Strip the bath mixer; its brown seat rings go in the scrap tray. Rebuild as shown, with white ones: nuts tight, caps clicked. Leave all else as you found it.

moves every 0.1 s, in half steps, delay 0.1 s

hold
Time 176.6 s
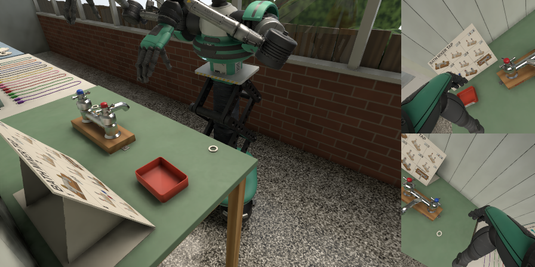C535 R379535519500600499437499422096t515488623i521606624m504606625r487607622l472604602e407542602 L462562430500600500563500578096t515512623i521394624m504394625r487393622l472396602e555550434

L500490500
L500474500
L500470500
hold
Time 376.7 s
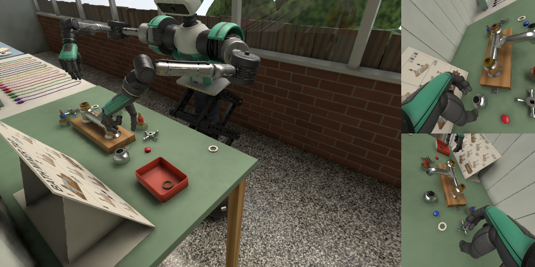C535 R356592512500600500507500400031t515523624i524570625m506570625r490540566l479539560e376564613 L431599413500600500600500500043t515482625i524425625m506424626r490460566l478461559e529566442

L421486576e451484501
L422488578500498500500e445480505
L422488578500498500500
L422490578500496500500
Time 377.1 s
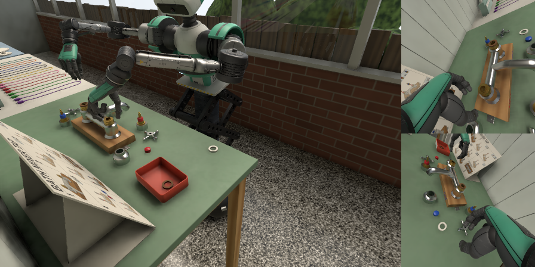C535 R356592512500600500507500400031t515523624i524570625m506570625r490540566l479539560e376564613 L414597429500600500600500502043t515482625i524425625m506424626r490460566l478461559e518563443

L421492576
L421492576501496502500e433482519
L421494576
L422498578500496500500
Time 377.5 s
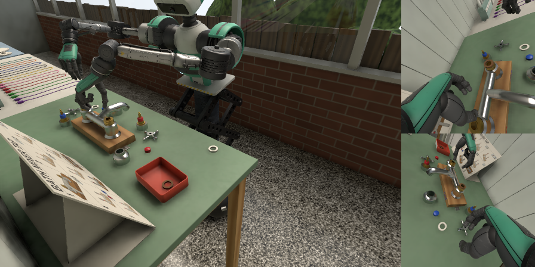C535 R356592512500600500507500400031t515523624i524570625m506570625r490540566l479539560e376564613 L398595444500600501600500505043t515482625i524425625m506424626r490460566l478461559e504560447

L422502578
L425508573498498501500
L439516558499498502500
L459526540e465502522
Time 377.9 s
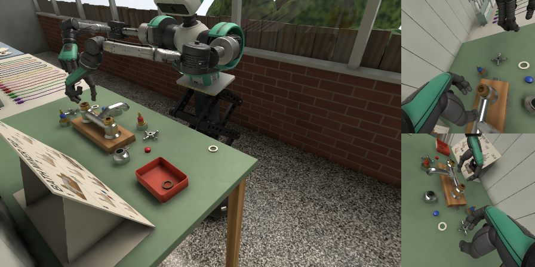C535 R356592512500600500507500400031t515523624i524570625m506570625r490540566l479539560e376564613 L382596459501600500600499506043t515482625i524425625m506424626r490460566l478461559e489560454

L481534520501498502500
L493536506
L502528499
hold
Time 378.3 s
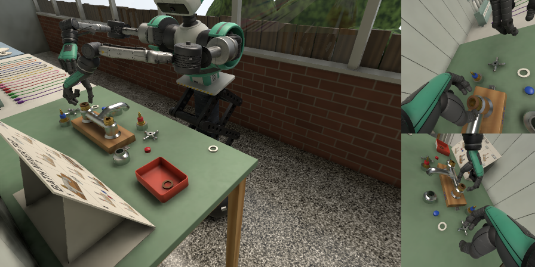C535 R356592512500600500507500400031t515523624i524570625m506570625r490540566l479539560e376564613 L378603463500600501600500507043t515482625i524425625m506424626r490460566l478461559e487562455

hold
hold
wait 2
Lt500494499i500504500m500506499
hold
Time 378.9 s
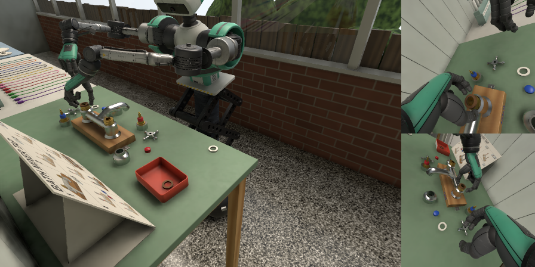C535 R356592512500600500507500400031t515523624i524570625m506570625r490540566l479539560e376564613 L379603463500600501600500507042t515482625i524425625m506425626r490460566l478461559e487562455

Lt500495500i500504500m500506500
Lt500497500i500504500m500505500
Lt500502500i500504500m500505500
Li500504500m500505500
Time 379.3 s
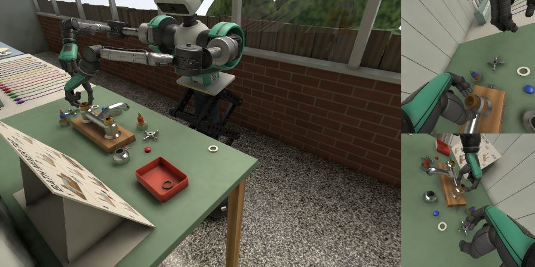C535 R356592512500600500507500400031t515523624i524570625m506570625r490540566l479539560e376564613 L379603463500600501600500507031t515477624i524430625m506432625r490460566l478461559e487562455

Li500504500m500501500
Li500504500m500499500
Li500504500
Li500504500
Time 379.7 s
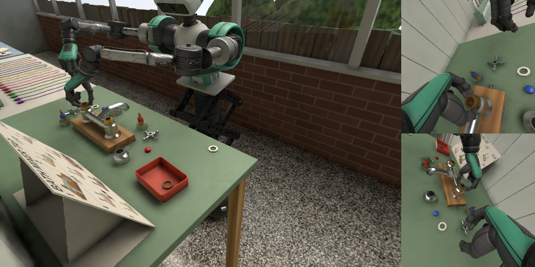C535 R356592512500600500507500400031t515523624i524570625m506570625r490540566l479539560e376564613 L379603463500600501600500507030t515480624i524435625m506434625r490460566l478461559e487562455

Lt500498500i499500500m500501500
Lt500494499i499502499m500503499r500500499l500500499
Lr500500497l501500497
Li500503499m500503499
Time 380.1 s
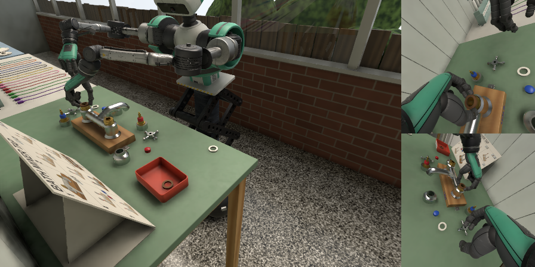C535 R356592512500600500507500400031t515523624i524570625m506570625r490540566l479539560e376564613 L379603463500600501600500507028t515478624i523436625m506435625r490460565l478461559e487562455

L500492500t500494499m500503499r500500497l501499497
L500480500t501493499i500504499m500504499r500500497
L503470497l500500498
L510464491t501492499r500500497l500500498
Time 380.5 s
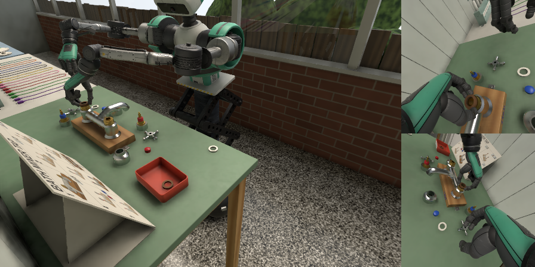C535 R356592512500600500507500400031t515523624i524570625m506570625r490540566l479539560e376564613 L379601463500600501600500507027t515478624i524436625m506435625r490460561l479460555e487561455

L528466474500502500500i499504499m500504499l500499498
L551472453i499505499r500499497l500499498
L571484433500504500500t501491499m500505498l500499498e566498463
L579494424t501490498r500499498e575502463
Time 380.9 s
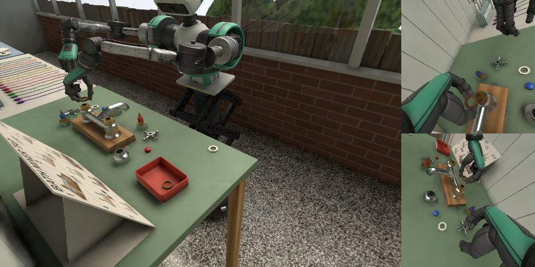C535 R356592512500600500507500400031t515523624i524570625m506570625r490540566l479539560e376564613 L386595456499600500600500506026t515477624i524437625m506435625r490459558l478459553e496560450

L580500424499504498500t501489498i499505499m499506498r500499499l500499499e578508468
L580506424r500499499e574514473
L580508424500504500500r500499499e573514478
L580512424500504500500m500505498r500499499
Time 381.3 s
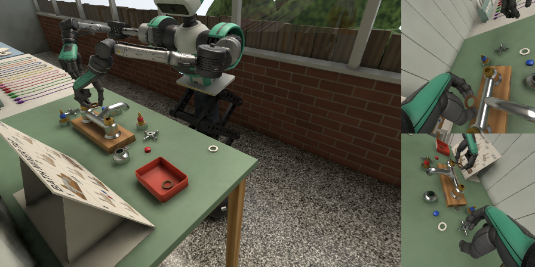C535 R356592512500600500507500400031t515523624i524570625m506570625r490540566l479539560e376564613 L402595441500600500600500504026t515477624i523437625m506436625r490458557l478458551e512562444

L580514424502504499500
L580516424501504498500
L579516424
L579518426499504498500e555510497
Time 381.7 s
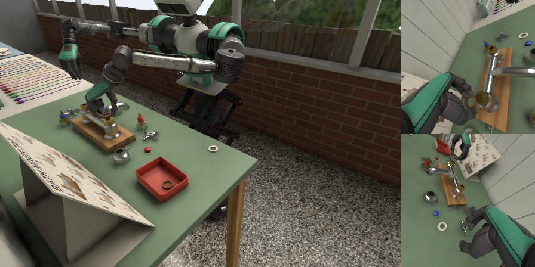C535 R356592512500600500507500400031t515523624i524570625m506570625r490540566l479539560e376564613 L419598425500600500600500501026t515477624i523437625m506436625r490458556l478458551e525566442

L579518426e549508499
L579520424500504500500e546510502
L579520424
L579522426500504500500
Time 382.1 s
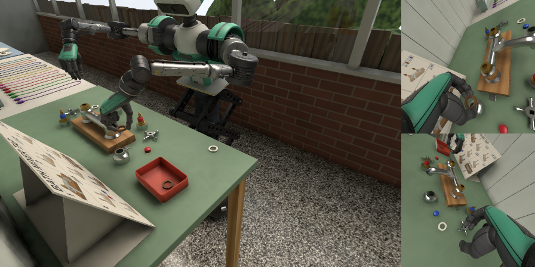C535 R356592512500600500507500400031t515523624i524570625m506570625r490540566l479539560e376564613 L434602410500600500600500498026t515477624i523437625m506436625r490458556l478458551e534568442

L579524426
L579526424499504498500
L577528425
L576530429499504498500e504502499
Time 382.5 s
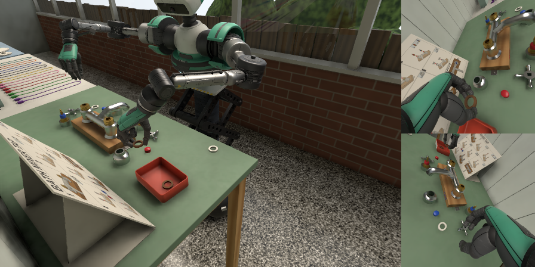C535 R356592512500600500507500400031t515523624i524570625m506570625r490540566l479539560e376564613 L451607394500600500600500496026t515477624i523437625m506436625r490458556l478458551e539571443

L566530438
L551528453500502500500
L529522471
L513510488
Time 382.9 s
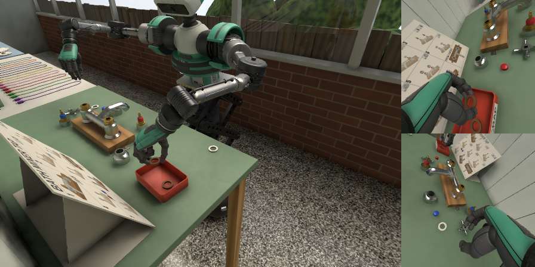C535 R356592512500600500507500400031t515523624i524570625m506570625r490540566l479539560e376564613 L463614382500600500600500494026t515477624i523437625m506436625r490458556l478458551e538572443

hold
hold
hold
L500518500
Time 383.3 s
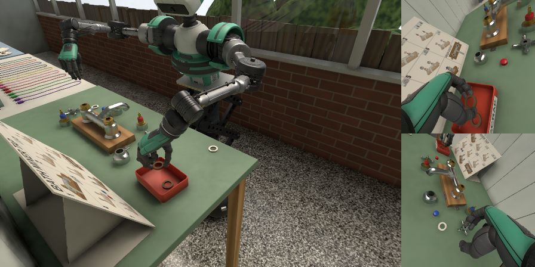C535 R356592512500600500507500400031t515523624i524570625m506570625r490540566l479539560e376564613 L464614382500600500600500494026t515477624i523437625m506436625r490458556l478458551e538572443

L500536500
L500546500t500489497r499499499
L498540501
L501528502
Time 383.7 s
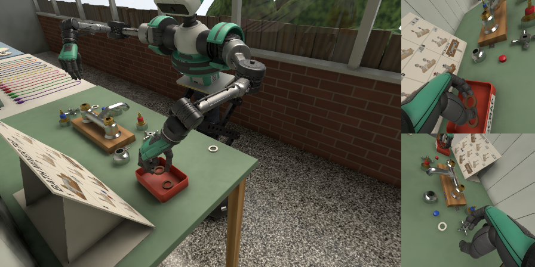C535 R356592512500600500507500400031t515523624i524570625m506570625r490540566l479539560e376564613 L464621381500600500600500494026t515477624i523437625m506436625r490457556l478458551e538575443

L501518502
L500508500
hold
hold
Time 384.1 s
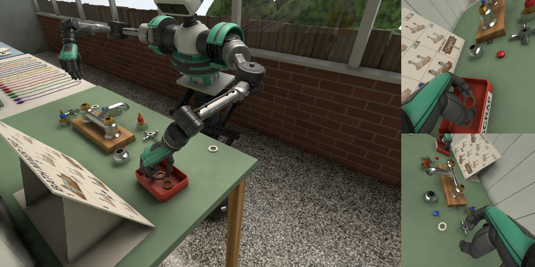C535 R356592512500600500507500400031t515523624i524570625m506570625r490540566l479539560e376564613 L464625382500600500600500494026t515477624i523437625m506436625r489457556l478458551e538576443

hold
Lt500495499i500503499m500503499
L500496500t501500500i500501500m500501500
Lt500501500i500499500m500499500
L500492500t500501500i500498500m500498500
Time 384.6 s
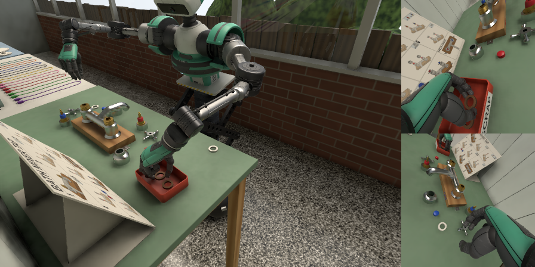C535 R356592512500600500507500400031t515523624i524570625m506570625r490540566l479539560e376564613 L464624382500600500600500494028t515479624i524437626m506435625r489457556l478458551e538576443

L502480501t500501500i500497500m500497500
L501464502t500502500i500497500m500497500
L500456500t500504500i500492500m500493500r500502504l501502502
L500462500t500502500r500501504l500501503
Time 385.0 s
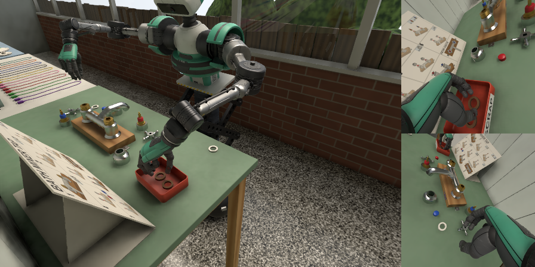C535 R356592512500600500507500400031t515523624i524570625m506570625r490540566l479539560e376564613 L464619382500600500600500494035t515481624i524432626m506431625r489457556l478459552e538574443

L500478500t500499501r500502507l501502506
hold
Lr500500503l500500503
Lr500500502l500500502
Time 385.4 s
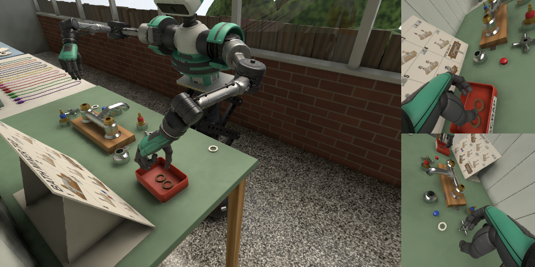C535 R356592512500600500507500400031t515523624i524570625m506570625r490540566l479539560e376564613 L464616382500600500600500494038t515480625i524427626m506427625r490459563l478460557e538573443

Lr500500502
hold
Lr500500502l501500501
L502500501
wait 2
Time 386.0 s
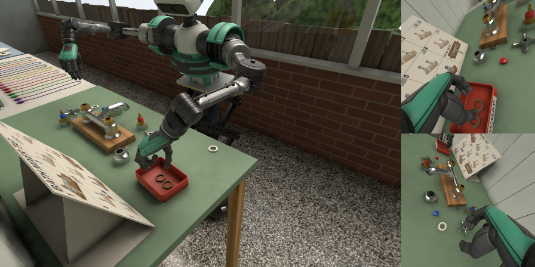C535 R356592512500600500507500400031t515523624i524570625m506570625r490540566l479539560e376564613 L464616382500600500600500494038t515480625i524427626m506427625r490459566l479461559e538573443

Lr500501500
hold
Rt500499501i499502501
Rt500491502i498511502m500492496
Rt500479502i496522502m499481479
Rt500471499i494527499m500475461
Rt501474496i495524496m500484459
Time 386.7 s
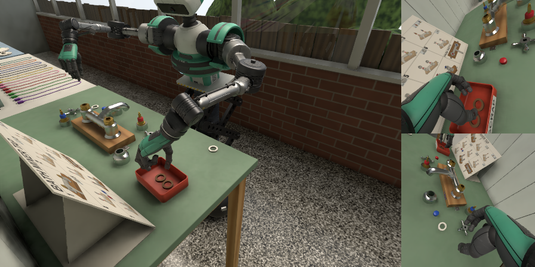C535 R356592512500600500507500400047t515509627i521587628m505555611r490540566l479539560e376564613 L464616382500600500600500494038t515480625i524427626m506427625r490460566l479461559e538573443

Ri495514496m501495476
Rt500492498m501498491
Rm500499495
Rt500499500
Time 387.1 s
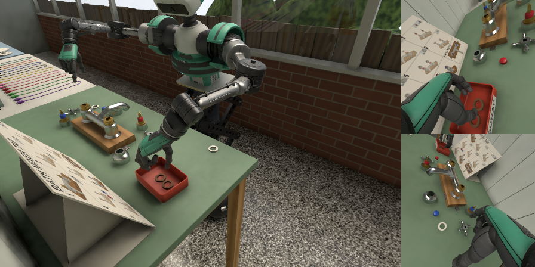C535 R356592512500600500507500400072t515488623i515605624m506543578r490540566l479539560e376564613 L464616382500600500600500494038t515480625i524427626m506427625r490460566l479461559e538573443

Li500499500
Lt500504500i499494501m500505497
Lt500514501i497483502m499520485
Lt500525500i495476500m499526468
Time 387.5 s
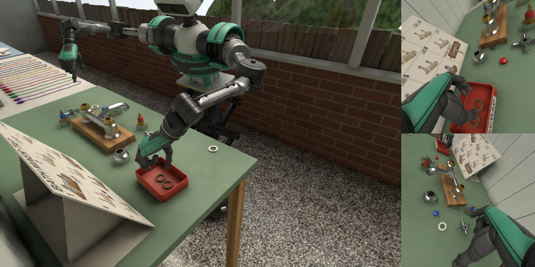C535 R356592512500600500507500400072t515488623i515605624m506543575r490540566l479539560e376564613 L464616382500600500600500494040t515482625i523423626m506430623r490460566l479461559e538573443

Lt501525499i493478498m500522456
Lt500519497i494484496m501511469
Lm501503484
Lt500504499i499497499m501500494
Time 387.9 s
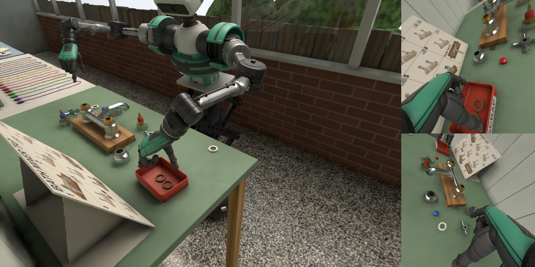C535 R356592512500600500507500400072t515488623i515605624m506543575r490540566l479539560e376564613 L464616382500600500600500494068t515510624i516397625m506457579r490460566l479461559e538573443

hold
hold
hold
R505510496t500508502i500491502 L511492511t500496501i500503501
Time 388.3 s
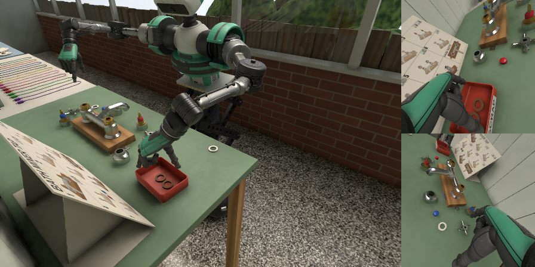C535 R356592512500600500507500400072t515488623i515605624m506543575r490540566l479539560e376564613 L464616382500600500600500494072t515512623i515395624m506456575r490460566l479461559e538573443

R510524491t500514502i500485502 L528484525500498500500t500491502i500509502
R515538487t500515500i500484497 L551486542500496500500t500487501i500511501e584490520
R521544486t500512496i500488492 L567494554500494500500t500488500i500512499
R522550483t500509490i500489484 L575502562500494500500t500492500i500511493
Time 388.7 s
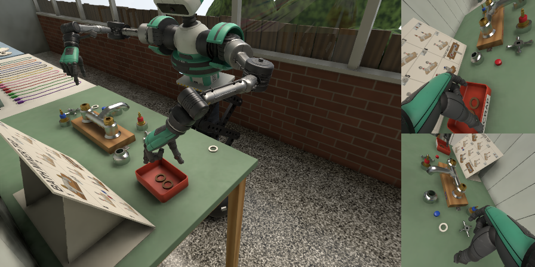C535 R358598510500600500508500400048t515502624i515588623m506543575r490540566l479539560e375566613 L471614388500600500600500496057t515503625i515405626m506456575r490460566l479461559e553572447

R522552481t501511484i501490486e499504498 L576508566501494502500i500512485
R520556482t500509486i500497492e498506494 L576512566501494502500t500500497i501512484
R520556484t500505492i501498497e498508494 L576512564502494499500t501495493i500503492
R521558486t499501500e497510497 L578520563502494499500t501489485i501503496
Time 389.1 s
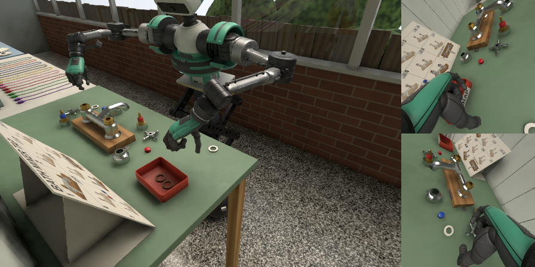C535 R362609506500600500508500400030t516515608i516578608m506543575r490540566l479539560e375567612 L486616401500600499600500501042t515496624i516422609m506456575r490460566l479461559e573569458

R519554484t500503500i501496498m501500498r500500498l500501498 L575520562502494499500t500489484
R515550486t500501500i500499500m501500500r500500499l500500499 L571526561502494499500t500493493i500501499
R512542490t500503498i500497499m500500499r500500499l500500499 L563524553502494499500t499500503i500505499m500500498r500499499l500500499
R507534496t500498500i500500501m500500501r500500501l500500501 L546530537t500499498i500501500m499500500r500499500l500500501
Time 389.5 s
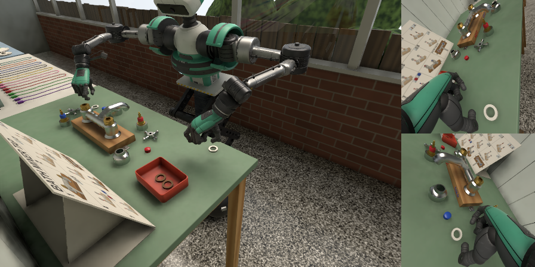C535 R366620503500600500508500400027t516517608i517576607m507543574r490540565l479539559e374569610 L501620413500600499600500505029t516484610i516423608m506456575r490460566l479461559e587566472

R504526499t500502499i500498500m500500499r500499500l501500500 L524528520500498500500t499500498i500502499m500500499l501500500
R499514498t501499499i500502500m500500501r500500501l500500501 L508518506t500501496i500498500m500500501r500500501l500500501
Rt500500499 L502508501t500503500i500499500
Lt500499500i500502499m500500499r500500499l500500499
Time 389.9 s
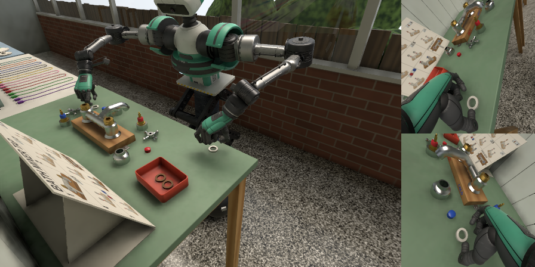C535 R366624503500600500508500400026t516518607i516575607m506543574r490540566l479539559e374570609 L506625417500600499600500507029t515484608i516425607m506456574r490459566l479461560e589565475

Ri500501501 Lt500495500i501505499m500500497r500500497l501500497
R501502502 L500500500t500494500i501505499
R501514502 L499512496502498501500t501499498i500497501m500500502r500500501l500500501
R502526501498502501500 L500526492i499495501l500500502
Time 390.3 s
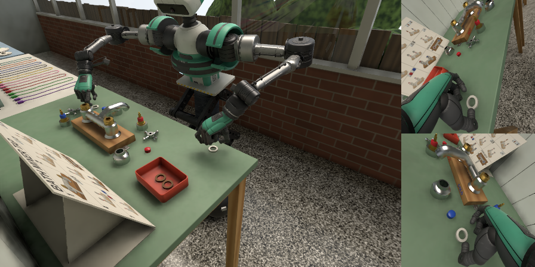C535 R367625503500600500508500400028t516517606i516577608m506543575r490540566l478539560e374570609 L506625417500600499600500507023t516480609i517429606m506456572r490460564l479461557e589565474

R502526499 L500528494m500500502r500500502
R500520500 L501522498
R500516500 L502516499
R501516502 L500514500
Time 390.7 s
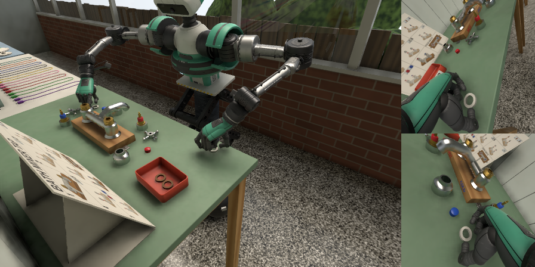C535 R367630503500600499507499400028t516517606i516577608m506543575r490540566l478539560e374571610 L506631416500600501600500508027t517482607i516424607m506456574r490460566l479461559e588566473

L500508500
Lt499500500
Lt499501500
Lt498501500
Rt501503500i500497500 Lt500497500i500502501
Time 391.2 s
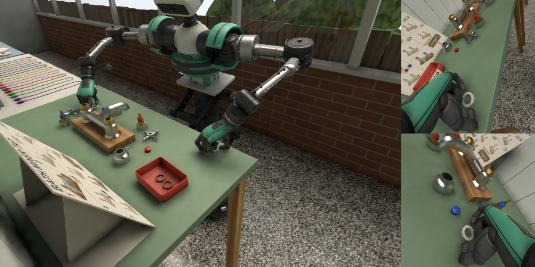C535 R367631503500600499507499400028t516517606i516577607m506543575r490540566l478539560e374572610 L506632416499600500600501508027t516482606i516424607m506456574r490460566l479461559e588566473

Rt501505500i500495500 Lt501495500i501505501
hold
Ri500495500 Li501505500
R500502500i500495501 Li500505500
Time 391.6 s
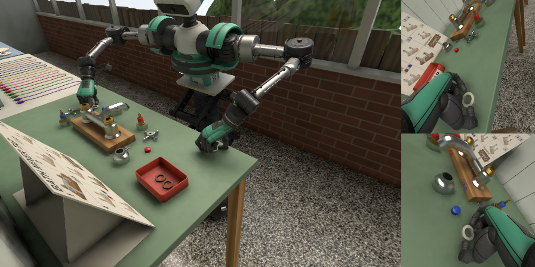C535 R367631503500600499507499400021t517522606i517572607m506543575r490540566l478539560e374572610 L506632416499600500600501508020t517478606i517428607m506456574r490460566l479461559e588566473

Rt500501500 Lt500499500i500505500
Rt500496500i501496501 Lt500499500i500504500
Ri501495500 Lt500498500
Rt500501500i500499500m500500499 Lt500499500i500501500r500500499
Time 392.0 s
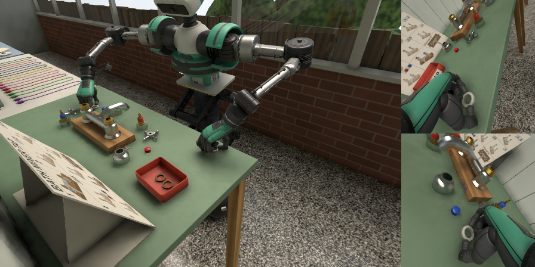C535 R367631503500600499507499400020t517520606i518567608m506543575r490540566l478539560e374572610 L506632416499600500600501508017t517477606i517432607m506456574r490460566l479461559e588566473

Rt500506499i500498499m500500497r500500498l501500498 Lt500497499i500503499m500500497r500500497l500500497
Rr500500497 Ll501500497
R500496500t500505499i500497499m500500497l501500497 L500492500t500496499i500505499m500500497r500500497
R500488500m500500497r500500497 L500484500t500497499i501505499m500500497r500500497l501499498
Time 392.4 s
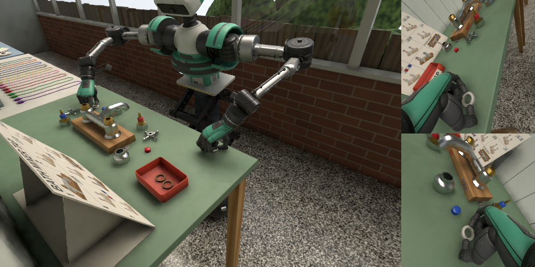C535 R367631503500600499507499400017t517523606i517567607m506543572r490540564l479539557e374572610 L506632416500600500600500508016t517475606i517432607m506456571r490460563l479461557e588566473

R500482500i501496499m500500497r500500497l500500497 L494474500m500500497l500500498
R500482500m500500497r500500497 L484470502m500500497r500500497l500500498
R500478500 L457466508m500500497r500500497l500500498
R499472496m500500497r500501497l500501498 L431462513
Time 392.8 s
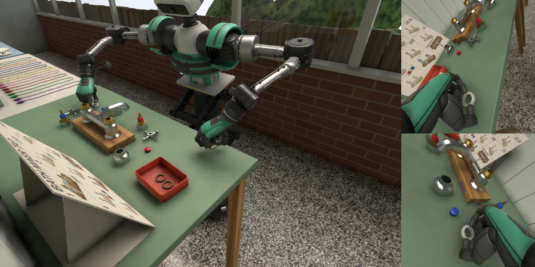C535 R367628503500600499507499400016t517524607i518567608m506543568r490540561l479539555e374571610 L502626417499600500600501508016t517475607i517432608m506456567r490460560l479460554e587566472

R501460489 L409460517m500500497r500499498l500499498
R505448480 L401462517
R508442471m500501498r499501499l500501499 L397464518
R512442459e490478457 L398466520m500499500r500498499l500499500
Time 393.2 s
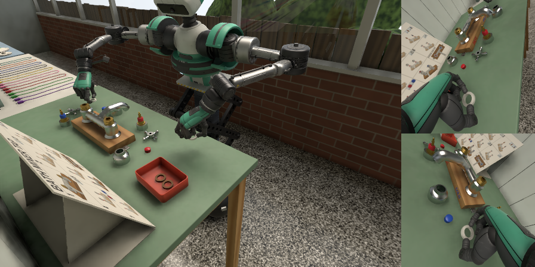C535 R368618499500600499507499400016t517524607i518567608m506544565r490541558l478540553e373569607 L483618420500600501600500507016t517475607i517432608m506456565r490459558l478459552e579569462

R515448450 L395466519
R515450444 L395466519
R517460441 L395470519e420508450
R516462437 L395470519e417500455
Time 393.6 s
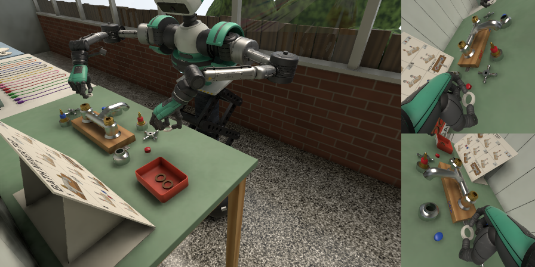C535 R371608488500600499507499400016t517524607i518567608m506544564r490542558l478541552e371565596 L461611424500600501600500507016t517475607i517432608m506455565r490457557l478458552e564572452

R517466435 L395470519e414498460
R519470433e500480432 L396472521e409498465
R521476432501500502500 L396472521
R519480433 L396474521
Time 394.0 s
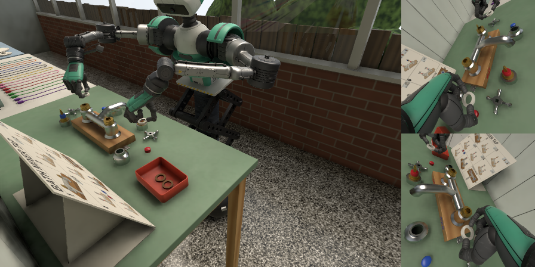C535 R375602474500600500507500400016t517524607i518567608m506544564r490542558l478541552e371562582 L440606428500600501600500507016t517475607i517432608m506455565r490457557l478458552e545571444

R517488435 L395476519
R515496442 L397480518
R512504459 L407488517
R508510475 L425496515
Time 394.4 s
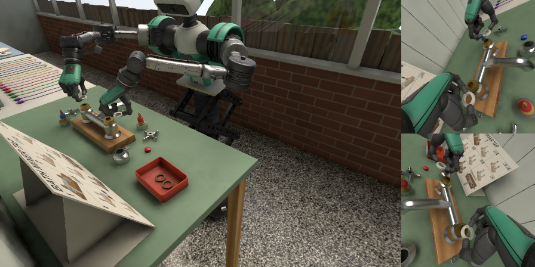C535 R378601463500600500507500400016t517524607i518567608m506544564r490542558l478541552e373561571 L419602432500600501600500507016t517475607i517432608m506455565r490457557l478458552e525570442

R503512489 L455506508e459494503
R501510498 L480512503
R501506502 L496510501
hold
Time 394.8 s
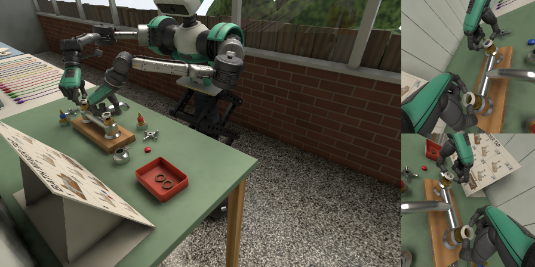C535 R378603461500600500507500400016t517524607i518567608m506544564r490542558l478541552e373562569 L413604433500600500600500507016t517475607i517432608m506455565r490457557l478458552e519569442

hold
hold
hold
R502502499499500502500 L502502499
R504504501 L502506499
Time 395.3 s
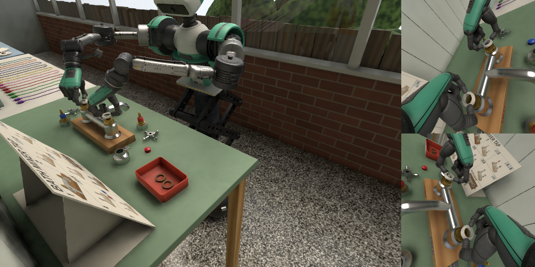C535 R378603461499600499507499400016t517524607i518567608m506544564r490542558l478541552e373562570 L413604433500600500600500507016t517475607i517432608m506455565r490457557l478458552e520570442

R504506501499500502500 L500508500
R502508499 L501508502
R500510500 L501508502
R500510500 L500510500
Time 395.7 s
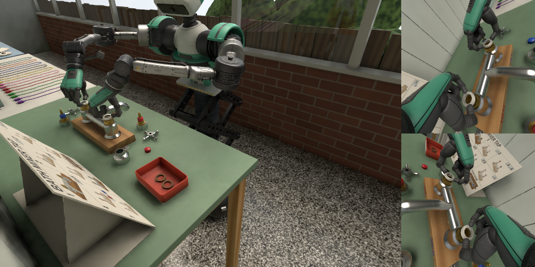C535 R379605461498600499507499400016t517524607i518567608m506544564r490542558l478541552e373563570 L413606433500600500600500507016t517475607i517432608m506455565r490457557l478458552e520570442

R501510502 L500510500
R500508500 L500508500
R500506500
hold
